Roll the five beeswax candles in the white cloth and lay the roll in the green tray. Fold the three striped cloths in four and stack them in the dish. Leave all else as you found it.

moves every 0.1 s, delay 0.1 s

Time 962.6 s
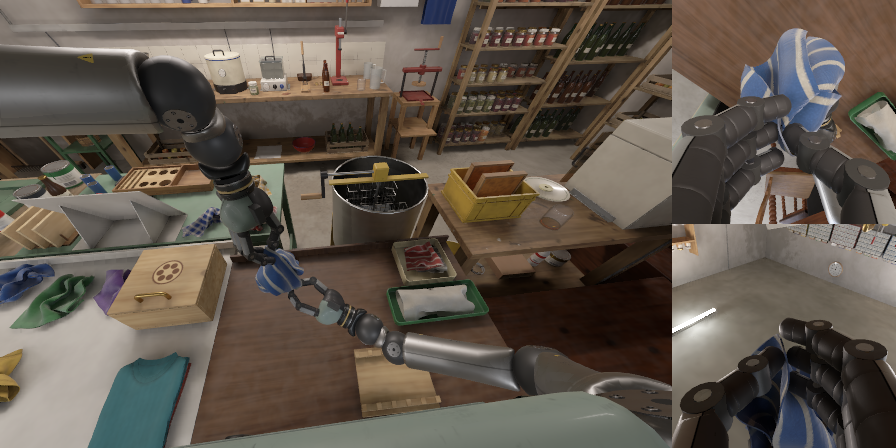C547 R473640326412473538456521413001t500491646i523505647m500509648r477505646e600623271 L465594322515598486568500573000t500508644i523495645m500490647r477494646e395510287

Rt500504498i500497500r500498500
Rt500511495i500496499m500492497r500497499
Rt500517491i500494497m500488495r500494497
Rt500521489i500492496m500486494r500492496
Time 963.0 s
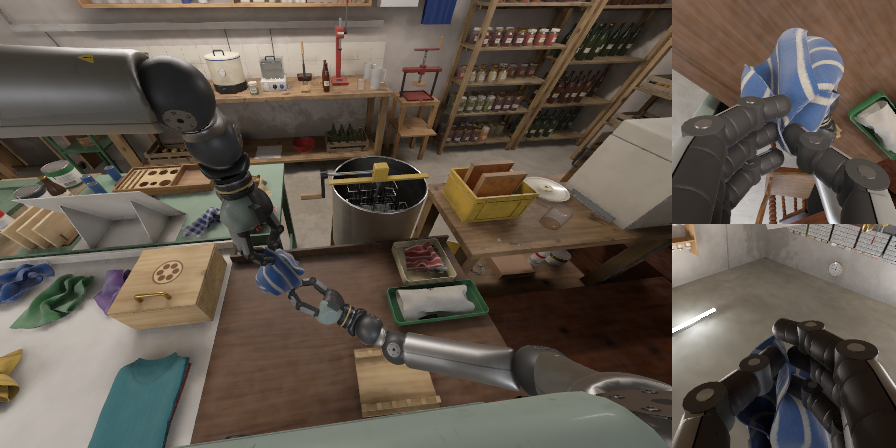C547 R473640326412473538456521413000t500492646i523500646m500510648r477501646e600623271 L465594322515598486568500573000t500508644i523495645m500490647r477494646e395510287

hold
Ri500497498
Rr500499499
hold
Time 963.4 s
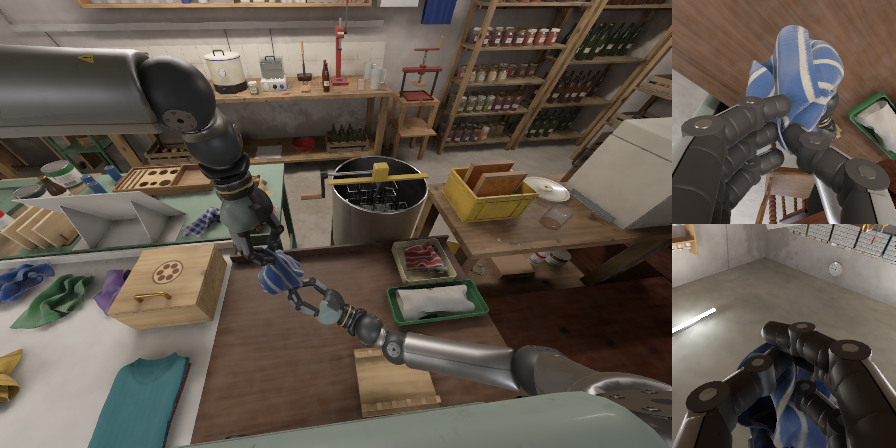C547 R473640326412473538456521413000t500495645i523495643m500512648r477495643e600623271 L465594322515598486568500573000t500508644i523495645m500490647r477494646e395510287

hold
hold
hold
hold
